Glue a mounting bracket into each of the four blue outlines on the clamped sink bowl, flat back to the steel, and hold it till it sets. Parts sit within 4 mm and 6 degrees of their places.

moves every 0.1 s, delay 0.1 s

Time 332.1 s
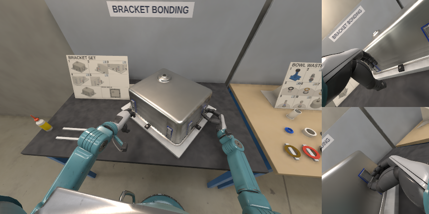C547 R566631359426506567567499574021t515527624i521564625m504564625e572611241 L463621334511592538477539411061t515491625i521415626m504415626e417610235 E510548

R498500502498500498500
R498499502498500498500
hold
hold
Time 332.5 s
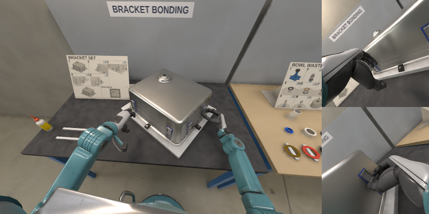C547 R566631359426510567567499574021t515527624i521563625m504564625e574611240 L463621334511592538477539411061t515491625i521415626m504415626e417610235 E510548

hold
hold
hold
R498500501
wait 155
R501500499
R502500498
R502500498
hold
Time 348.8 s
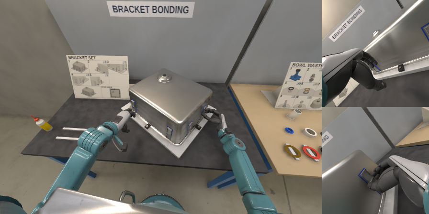C547 R567631358426510566567499575021t515528624i521564625m504564626e575611239 L463621334511592538477539411061t515491625i521415626m504415626e417610235 E510548

hold
Rt501510497i500494498m500497499
Rt500503499i500498499m500499499
Rt500499500i500501500m500501500
Rt500499500i500501500m500501500
Rt500498500i500502500m500502500
Rt500497500i500502500m500503500
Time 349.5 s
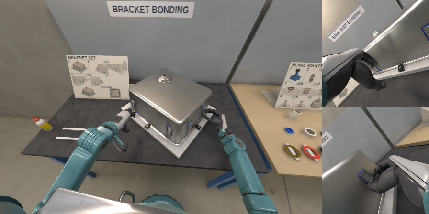C547 R567631358426510567567499574025t515526624i521566625m504566626e575611239 L463621334511592538477539411061t515491625i521415626m504415626e417610235 E510548

Rt500495500i500506500m500506500
Rt500495500i500507500m500507500
hold
hold
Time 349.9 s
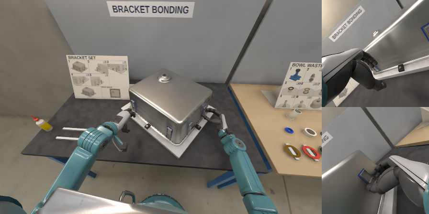C547 R567631358426510567567499574038t515521624i521573625m504573626e575611239 L463621334511592538477539411061t515491625i521415626m504415626e417610235 E510548

hold
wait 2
R505499496t500495500i500505500m500505500
R510498492t500489500i500511500m500510500
R516498486t500485500i500515500m500514500
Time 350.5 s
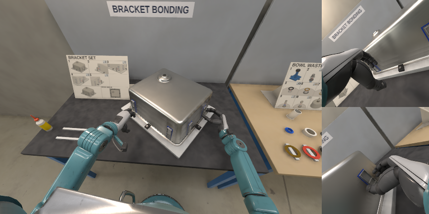C547 R569630357426510567567499574044t515518624i521576625m504577626e575611238 L463621334511592538477539411061t515491625i521415626m504415626e417610235 E510548

R522496480
R529491475500499499500
R533484473499497498500
R531476473
